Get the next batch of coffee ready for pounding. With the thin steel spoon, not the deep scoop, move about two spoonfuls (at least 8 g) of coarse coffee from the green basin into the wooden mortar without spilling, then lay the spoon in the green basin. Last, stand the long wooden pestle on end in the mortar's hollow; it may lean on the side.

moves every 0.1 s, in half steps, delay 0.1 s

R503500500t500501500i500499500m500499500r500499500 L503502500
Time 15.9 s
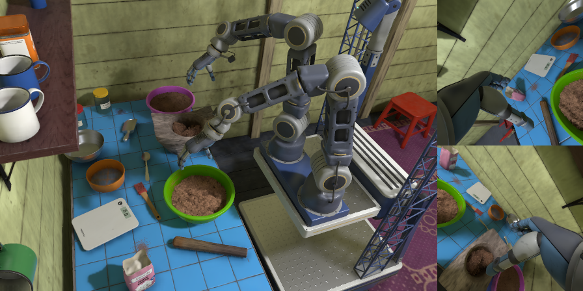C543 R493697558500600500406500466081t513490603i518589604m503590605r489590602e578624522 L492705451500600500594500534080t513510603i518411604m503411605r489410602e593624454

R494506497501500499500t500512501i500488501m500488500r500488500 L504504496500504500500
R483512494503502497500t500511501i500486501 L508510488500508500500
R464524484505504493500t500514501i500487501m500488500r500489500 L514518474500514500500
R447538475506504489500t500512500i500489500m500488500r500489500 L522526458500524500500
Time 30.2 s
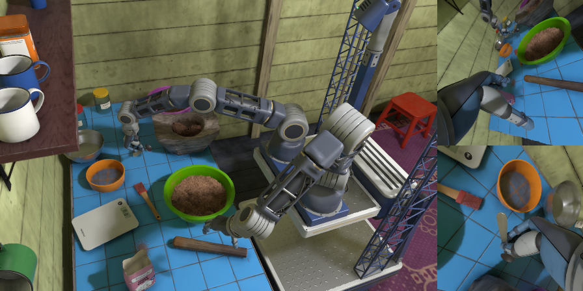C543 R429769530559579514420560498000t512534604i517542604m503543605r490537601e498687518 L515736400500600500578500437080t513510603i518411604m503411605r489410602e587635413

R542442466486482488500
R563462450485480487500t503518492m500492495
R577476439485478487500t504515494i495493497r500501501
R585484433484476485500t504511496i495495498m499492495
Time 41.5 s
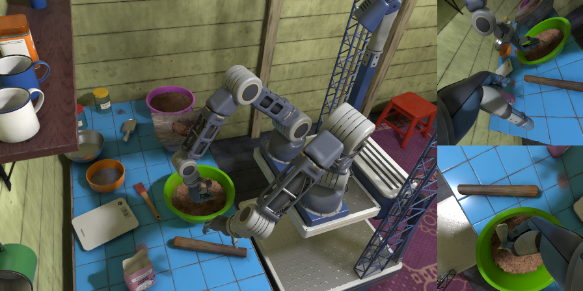C543 R505763462572557540452582468000t512536603i517542605m504539604r490537600e529652482 L515736400500600500578500437080t513510603i518411604m503411605r489410602e587635413

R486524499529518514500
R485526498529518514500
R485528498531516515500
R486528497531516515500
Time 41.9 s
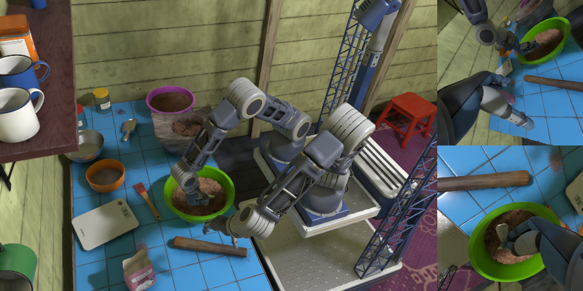C543 R502767461572556542441581493000t512536603i517542605m504539604r490537600e531657471 L515736400500600500578500437080t513510603i518411604m503411605r489410602e587635413

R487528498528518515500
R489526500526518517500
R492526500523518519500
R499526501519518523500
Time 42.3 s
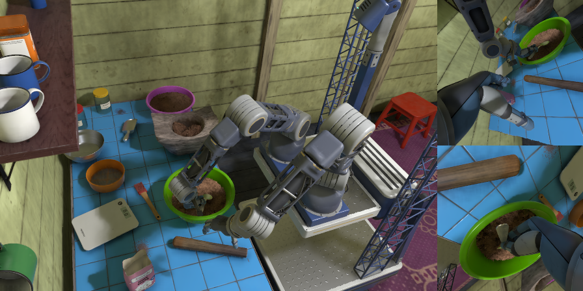C543 R498773461571554545433572518000t512536603i517542605m504539604r490537600e532666461 L515736400500600500578500437080t513510603i518411604m503411605r489410602e587635413

R504524502516516526500
R506518500510512523500
R504512502506508516500
hold
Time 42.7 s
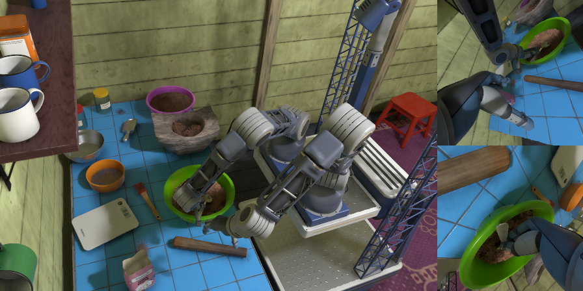C543 R498778460567561543425557534000t512536603i517542605m504539604r490537600e537670453 L515736400500600500578500437080t513510603i518411604m503411605r489410602e587635413

R501502501501502501500
hold
hold
hold
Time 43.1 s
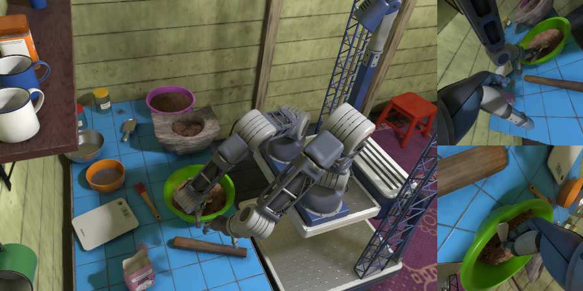C543 R498779461566562543425554537000t512536603i517542605m504539604r490537600e538671452 L515736400500600500578500437080t513510603i518411604m503411605r489410602e587635413

hold
R503504500t505508497i500490496m500498499
R503506500t500501500i500499500m500499500
R500506500t500498500i500502500m500502500r500502500
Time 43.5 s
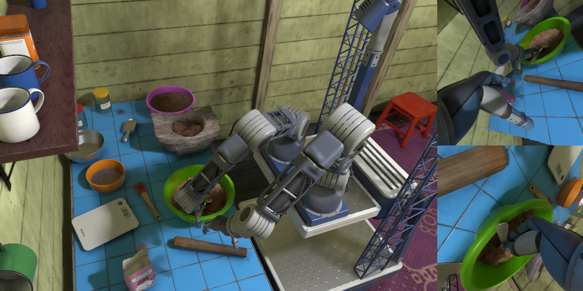C543 R498779461566562543425554537000t512536603i517542605m504539604r490537600e538671452 L515736400500600500578500437080t513510603i518411604m503411605r489410602e587635413

R500506500t500496500i499504500m500504500r500504500
R500506500t501491500i500511500m500511500r499515502
R500506497t501482500i500518500m500514501r499518502
R500506497t502481500i500514500m500514501r500514501
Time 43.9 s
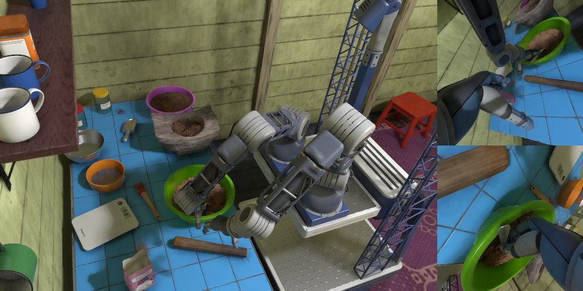C543 R498780460566562543425554537002t512531604i517547605m504544604r490542601e538672452 L515736400500600500578500437080t513510603i518411604m503411605r489410602e587635413

R499504499t501490500i500507499m500512501r500509500
Rt500499501i500501500m500506501r500506500
hold
Rt500503500
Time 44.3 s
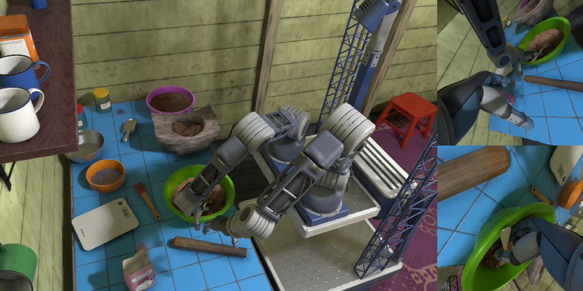C543 R498781460566562543425554537031t513516604i517560605m504559605r489558602e537673451 L515736400500600500578500437080t513510603i518411604m503411605r489410602e587635413

Rt500502500
hold
hold
hold
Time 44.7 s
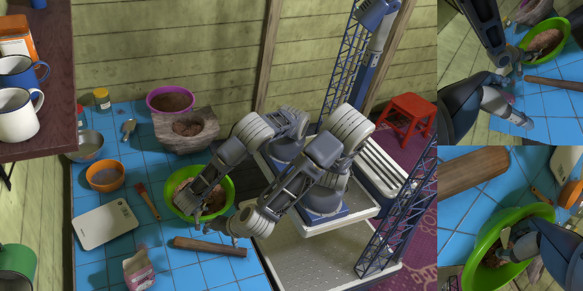C543 R498781460566562543425554537028t513519605i517560606m504560606r489560602e537673451 L515736400500600500578500437080t513510603i518411604m503411605r489410602e587635413

hold
hold
hold
hold
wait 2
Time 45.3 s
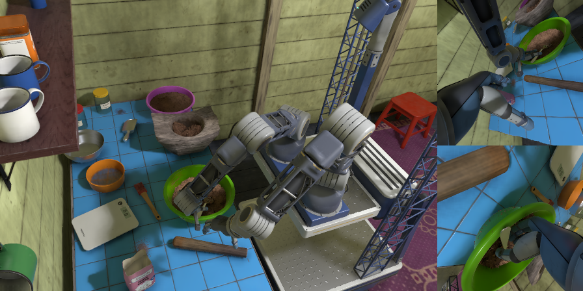C543 R498781460566562543425554537028t513519605i517560606m504560606r489560602e537673451 L515736400500600500578500437080t513510603i518411604m503411605r489410602e587635413

hold
R501500501494502500500
R501500501487504498500
R501500504479506495500
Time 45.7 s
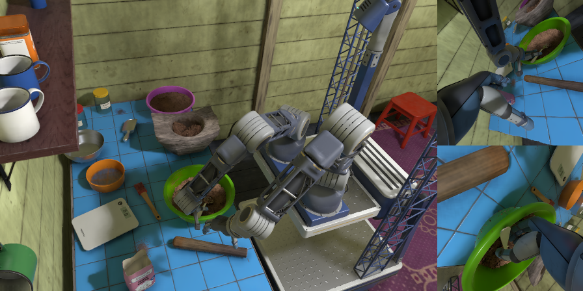C543 R498781460566563541425555536028t513519605i517560606m504560606r489560602e537673452 L515736400500600500578500437080t513510603i518411604m503411605r489410602e587635413

R501500507472510493500
R501500507469512493500
R501500507468512494500
R501500507466510493500
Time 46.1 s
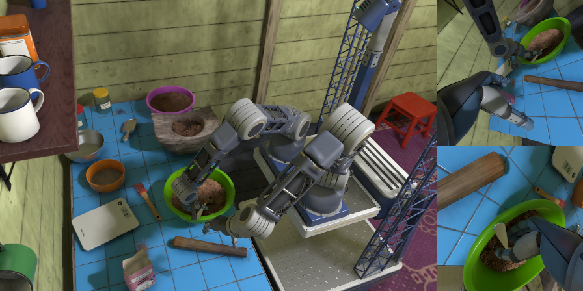C543 R498781460571566523430565529028t513519605i517560606m504560606r489560602e532667460 L515736400500600500578500437080t513510603i518411604m503411605r489410602e587635413

R501500507466510493500
R501500507466512493500
R501500507466512493500
R501502507466512493500
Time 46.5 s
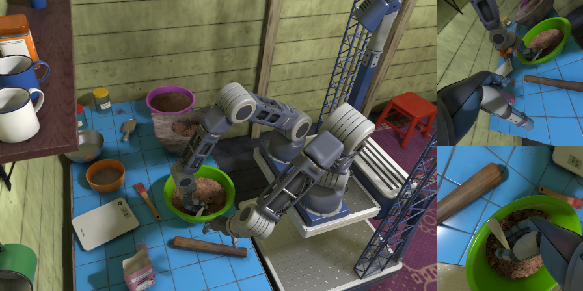C543 R498781460576565500436575517028t513519605i517560606m504560606r489560602e524662474 L515736400500600500578500437080t513510603i518411604m503411605r489410602e587635413

R501502504466512493500
R501502504466510493500
R501502507468510492500
R502502509468512492500
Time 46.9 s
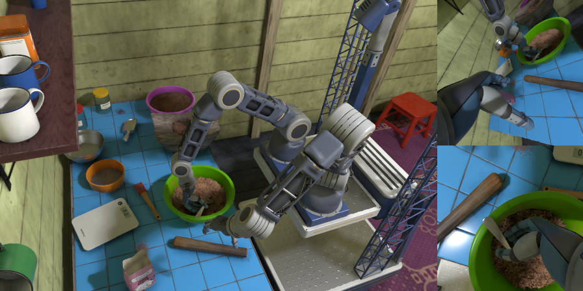C543 R498781461578559479440580503028t513519605i517560606m504560606r489560602e516661490 L515736400500600500578500437080t513510603i518411604m503411605r489410602e587635413

R503502506466512493500
R503504506466512493500
R503504506469510493500
R501502504476508495500
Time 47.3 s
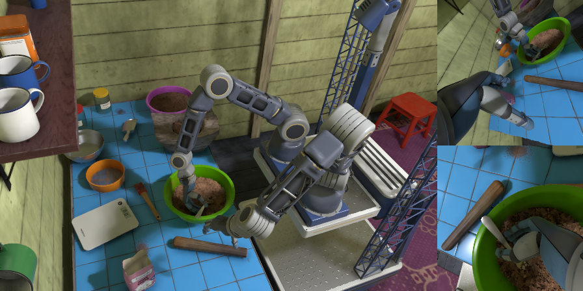C543 R498781461578547459444582488028t513519605i517560606m504560606r489560602e509665508 L515736400500600500578500437080t513510603i518411604m503411605r489410602e587635413

R501500501483506496500
hold
hold
hold
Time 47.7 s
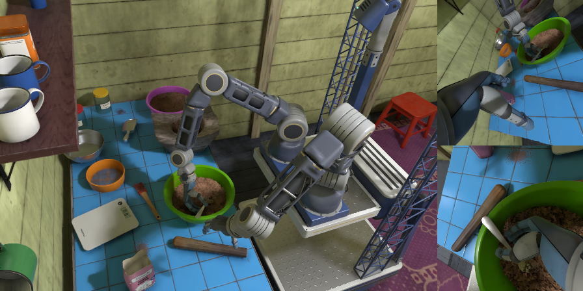C543 R498780461578541452446582481028t513519605i517560606m504560606r489560602e506669518 L515736400500600500578500437080t513510603i518411604m503411605r489410602e587635413

R501502501
hold
hold
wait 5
R501500501499500499500t500504500i500495500m500496500r500496500
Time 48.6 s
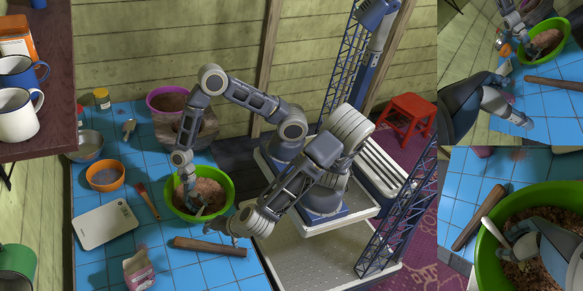C543 R498781461578541452446582482028t513519605i517560606m504560606r489560602e506669518 L515736400500600500578500437080t513510603i518411604m503411605r489410602e587635413

R501502501499498496500t500506500i500494500m500494500r500495500
R501502501498496491500i500494500r500495500
R503502503498496491500t500505500i500494500m500494500r500495500
R503502503498498491500t500505500i500494500m500494500r500495500
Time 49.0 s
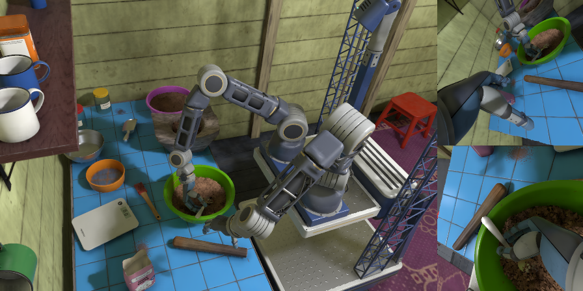C543 R498781461580537453449584480018t513524605i517554606m504555606r489556602e505670518 L515736400500600500578500437080t513510603i518411604m503411605r489410602e587635413

R501502501498498491500t500505500i500494500m500494500r500495500
R501502501497498494500t500505500i500493500m500494500r500495500
Rt499505500i500493500m500494500r500495500
Rt499505499i500494499m500494499r500495500
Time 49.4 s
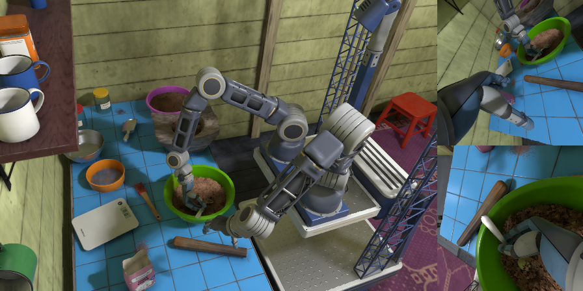C543 R498781462583532454454586478006t513529605i517547606m504548606r489550602e504672518 L515736400500600500578500437080t513510603i518411604m503411605r489410602e587635413

Rt500505500r500495500
Rt500504499i500496499m500499499r500491500
Rt501512495i499492497m500498498
Rt502520491i499487494m500495497
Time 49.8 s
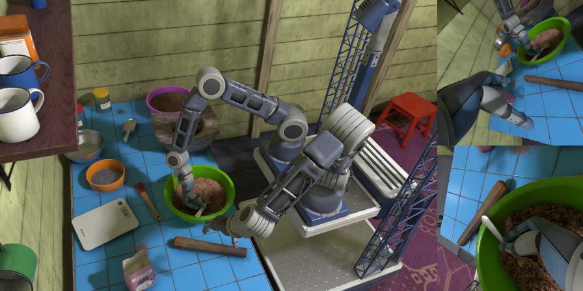C543 R498781462583532454454586477000t513532605i518544606m504543605r489543603e504672518 L515736400500600500578500437080t513510603i518411604m503411605r489410602e587635413

Rt503522489i499486493m500494497r501495498
Ri498486494
Rm500496498
Rt502521491
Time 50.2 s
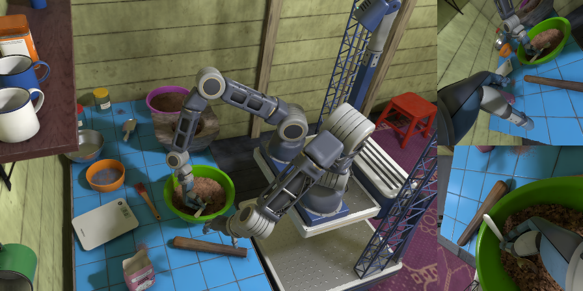C543 R498781462583532454454586477000t513534604i516543605m503542604r489539603e504672518 L515736400500600500578500437080t513510603i518411604m503411605r489410602e587635413

hold
hold
hold
hold
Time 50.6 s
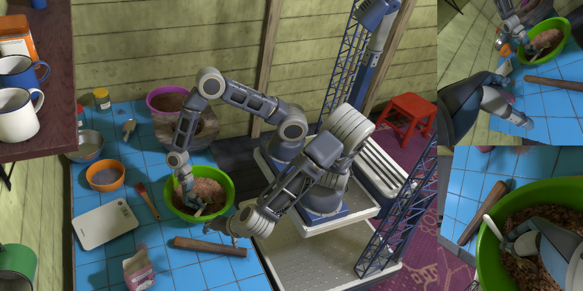C543 R498781462583532454454586477000t513534604i517543606m503542604r489539603e504672518 L515736400500600500578500437080t513510603i518411604m503411605r489410602e587635413

hold
hold
hold
hold
Rt501521490r502495497
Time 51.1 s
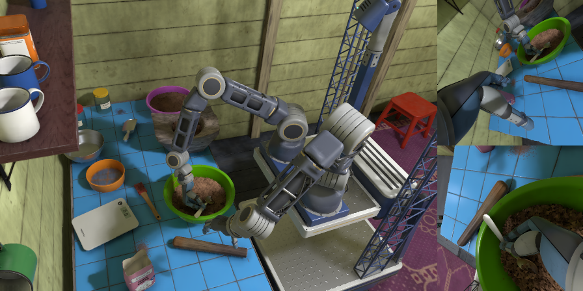C543 R498781462583532454454586477000t513534604i517543606m503542604r489539603e504672518 L515736400500600500578500437080t513510603i518411604m503411605r489410602e587635413

hold
hold
hold
hold
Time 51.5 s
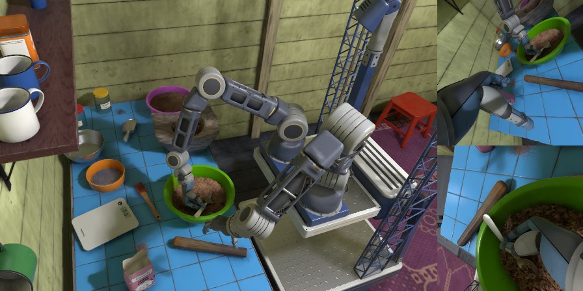C543 R498781462583532454454586477000t513534604i517543606m503542604r489539603e504672518 L515736400500600500578500437080t513510603i518411604m503411605r489410602e587635413

hold
hold
hold
hold
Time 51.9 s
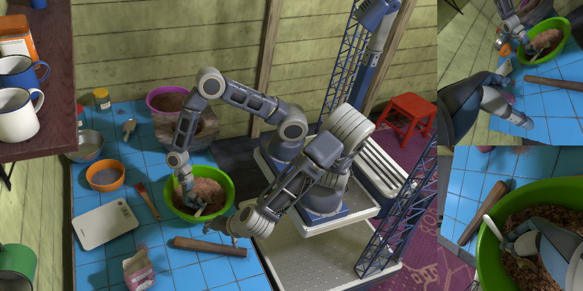C543 R498781462583532454454586477000t513534604i517543606m503542604r489539603e504672518 L515736400500600500578500437080t513510603i518411604m503411605r489410602e587635413

hold
hold
Rt500521491m501497499
hold
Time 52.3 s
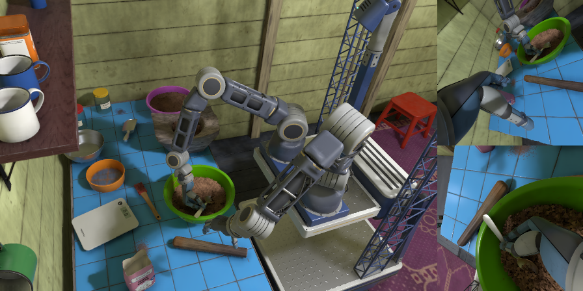C543 R498781462583532454454586477000t513534604i517543606m503542604r489539603e504672518 L515736400500600500578500437080t513510603i518411604m503411605r489410602e587635413

hold
hold
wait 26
R504500502497496500500
R507498502494492503500
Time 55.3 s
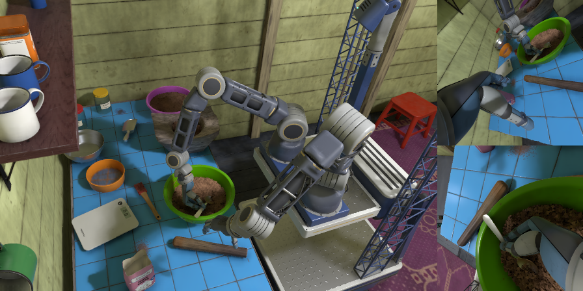C543 R498781462583532454454586477000t513533604i517543606m504542605r489539603e504672518 L515736400500600500578500437080t513510603i518411604m503411605r489410602e587635413

R510496505490486504500
R511494506484482504500
R514492509480476505500t500521490m500498499
R517492509477472505500
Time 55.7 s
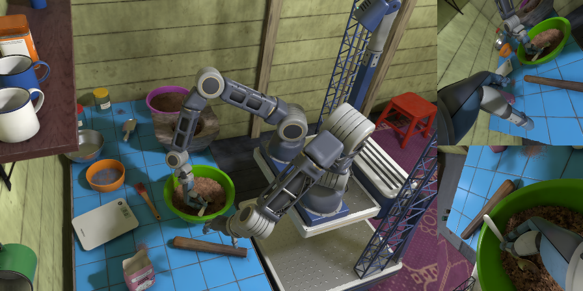C543 R500779463587530461455582464000t513534604i517543606m504542605r489539602e503674520 L515736400500600500578500437080t513510603i518411604m503411605r489410602e587635413

R517492509479472503500
R515494511483476505500
R512500513488480505500
R511508517497486503500
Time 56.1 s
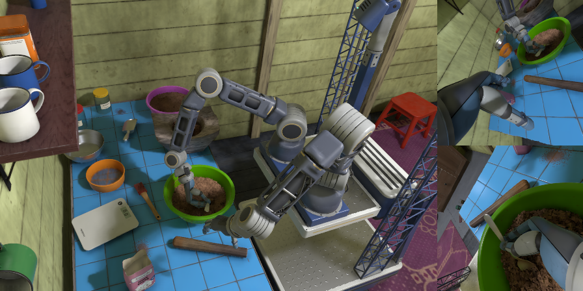C543 R504778465592529474461574445000t513534604i517543606m504542605r489538602e502677525 L515736400500600500578500437080t513510603i518411604m503411605r489410602e587635413

R506514521510492502500
R505518523518496502500
R503516521527498503500
R501512521533500500500
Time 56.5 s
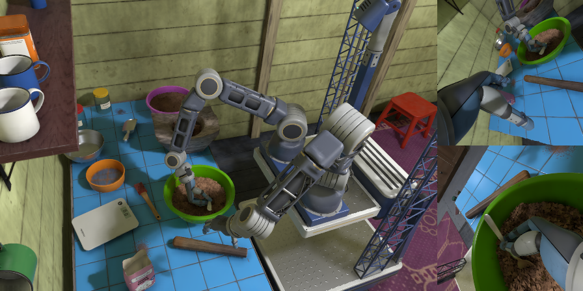C543 R505781470593532481463578449000t513534604i517543606m504542605r489538602e502676523 L515736400500600500578500437080t513510603i518411604m503411605r489410602e587635413

R501508516534500496500
R501504510534498493500
R500500503534496490500
R499498499533496489500
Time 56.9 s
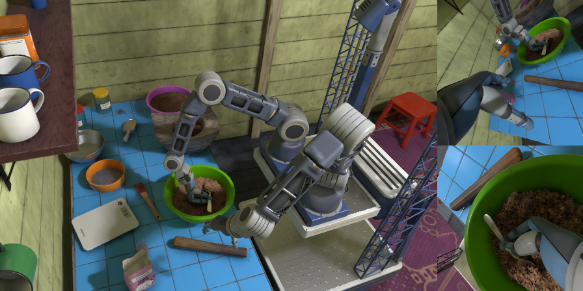C543 R505782473594532490467590470000t513534604i517543606m504542605r489538602e504673511 L515736400500600500578500437080t513510603i518411604m503411605r489410602e587635413

R499498496532496484500
R500496494531496480500
R499490493528496477500
R499484490526496476500
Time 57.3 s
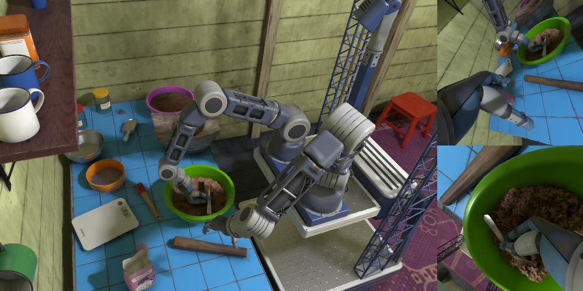C543 R504781473598520499480598491000t513534604i517543606m504542605r489538602e504676499 L515736400500600500578500437080t513510603i518411604m503411605r489410602e587635413

R500480489522498477500
R499478490518500478500
R499482493511500482500
R500486494506500489500
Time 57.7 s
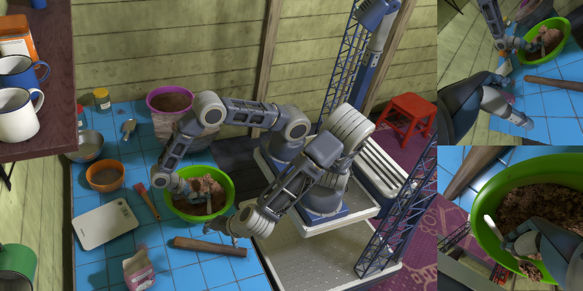C543 R503776470600503502496600506000t513534604i517543606m504542605r489538602e504682492 L515736400500600500578500437080t513510603i518411604m503411605r489410602e588635413

R503492497503500494500
hold
hold
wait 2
Rt499520490i499485493r501497498
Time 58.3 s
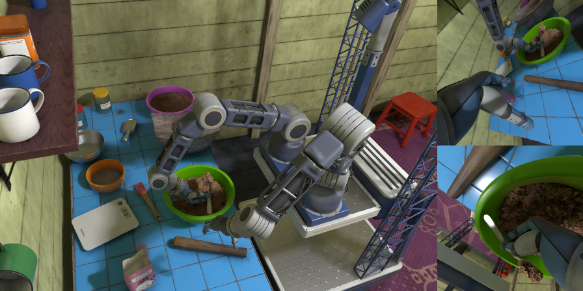C543 R503774470600499502500600508000t513534604i517543606m504542605r489538602e503683491 L515736400500600500578500437080t513510603i518411604m503411605r489410602e588635413

R500498503
R498492510i499486494
R496484522499498501500i497490496
R491472541499496501500
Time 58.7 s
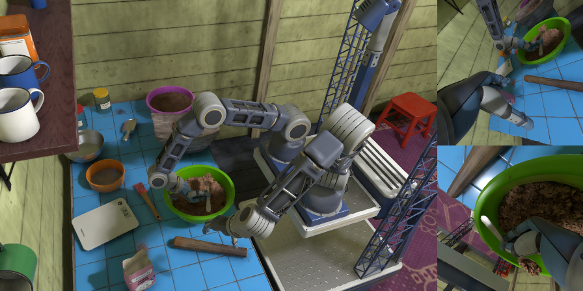C543 R503773471600500502500600508000t512533604i518542606m503542605r489540602e503683491 L515736400500600500578500437080t513510603i518411604m503411605r489410602e587635413

R487460553499496501500t500520491i499485493
R482452563498494504500
R482448569498492504500
R482450571499492501500i498489495
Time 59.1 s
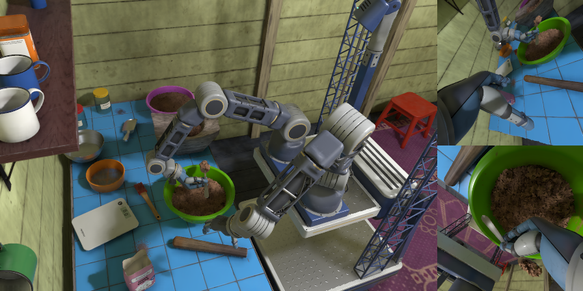C543 R500764483600502506498600507000t512533604i519542605m503542605r489540602e505676496 L515736400500600500578500437080t513510603i518411604m503411605r489410602e587635413

R481456574499492501500
R481468577499492501500i497491496
R478478580499492501500
R477492584497492500500
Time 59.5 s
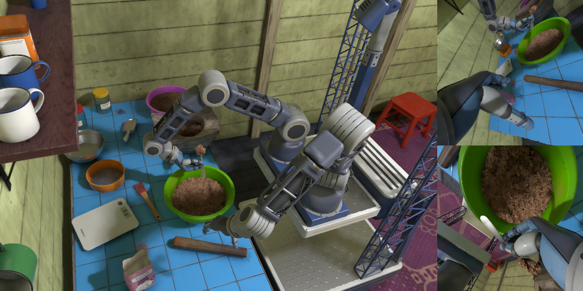C543 R495756499599503512496600505000t512533604i520542606m503542605r489541603e507669504 L515736400500600500578500437080t513510603i518411604m503411605r489410602e587635413

R477500587499492499500i497489495m500498499
R477504587499492499500
R477502587500490500500
R477502587499490501500
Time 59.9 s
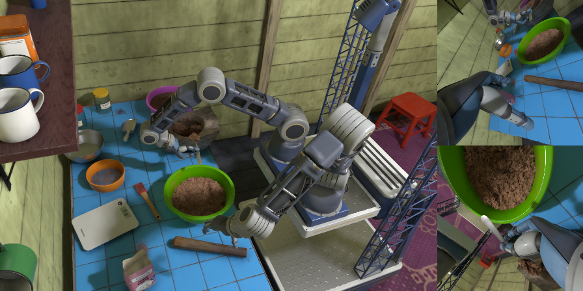C543 R490755518598503518497600503000t512533604i521542606m503542605r489541603e505671512 L515736400500600500578500437080t513510603i518411604m503411605r489410602e587635413

R477504587499492501500
R478504588499492499500
R478504588499490499500
R478504585499490501500
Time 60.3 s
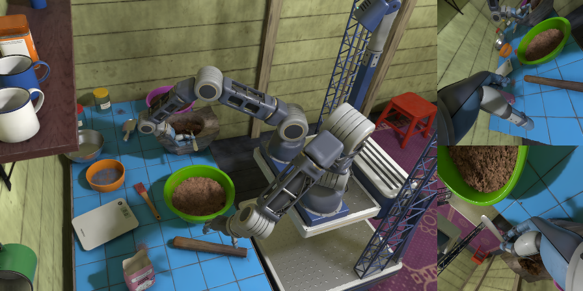C543 R485756537597503524497600502000t512533604i521542606m503542605r489541603e503675520 L515736400500600500578500437080t513510603i518411604m503411605r489410602e587635413

R478502580497492503500t501520491i496488495r501494497
R483502567494494505500
R489502553488496511500
R496502534484498518500
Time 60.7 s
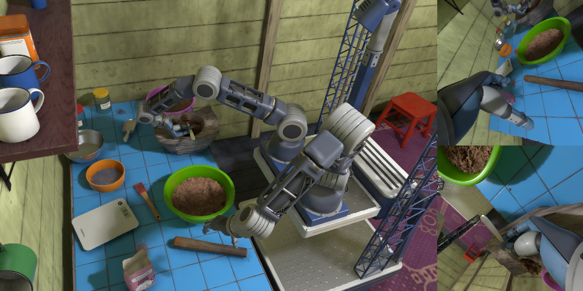C543 R480757553596506529494600498000t513533604i522542606m503542605r488540603e501679528 L515736400500600500578500437080t513510603i518411604m503411605r489410602e587635413

R499502520478500523500
R502502509475502526500
R505502506473504527500i494488494r503494497
R507500505473504527500
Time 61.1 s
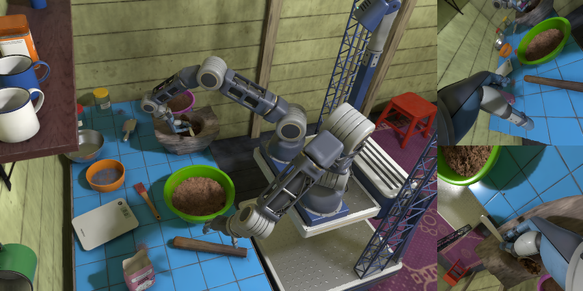C543 R480758556593527526477596482000t513533604i522542605m503542605r488540603e505673535 L515736400500600500578500437080t513510603i518411604m503411605r489410602e587635413

R505500506473504527500
R505502506473502527500
R505502506473504527500
R505500506473506527500t501521490i494488494r501493496
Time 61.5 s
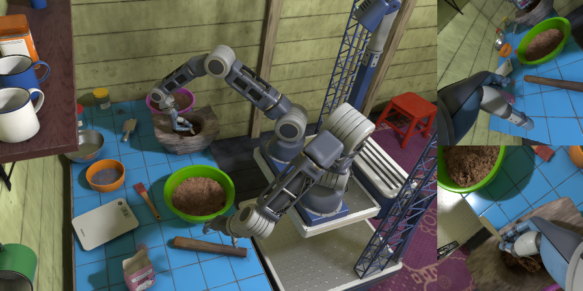C543 R480759557586549516458584465000t513533604i522541605m503542605r490541603e512665543 L515736400500600500578500437080t513510603i518411604m503411605r489410602e587635413

R507500507473506527500
R507500507476508527500
R507498507476512527500
R507496507476512527500t502520491i500485493m501497499r500497498
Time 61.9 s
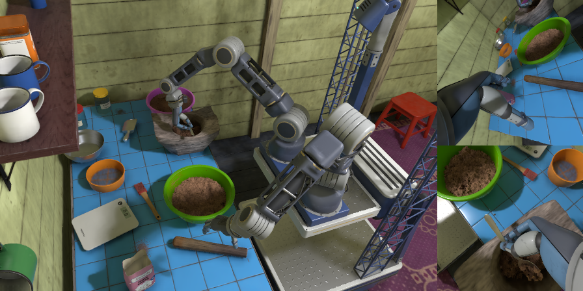C543 R480759558574567501441566454000t513534604i516543606m503542605r491539601e520660552 L515736400500600500578500437080t513510603i518411604m503411605r489410602e587635413

R507496507478512529500
R505496506478514529500
R507498507476514527500
R507498507476514527500
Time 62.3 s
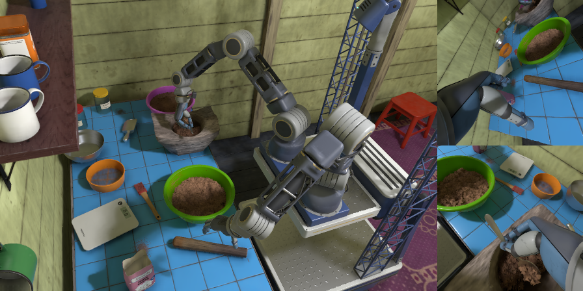C543 R481758559558580482425544451000t513534604i516543606m504542605r490539601e530657562 L515736400500600500578500437080t513510603i518411604m503411605r489410602e587635413

R507498507478512526500
R507498507481512523500
R505500506484510521500
R506500503487506515500
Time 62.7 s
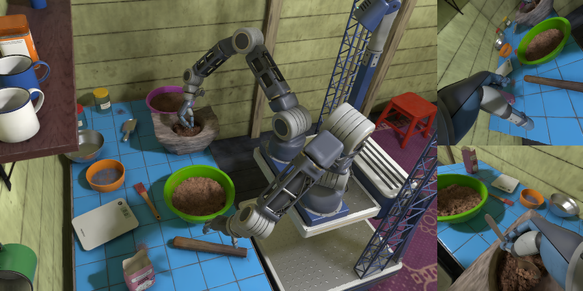C543 R481758560540585465414522453000t513534604i516543606m504542605r490539601e539657572 L515736400500600500578500437080t513510603i518411604m503411605r489410602e587635413

R504500502491504511500
hold
Rt502519492i500484493r500498499
hold
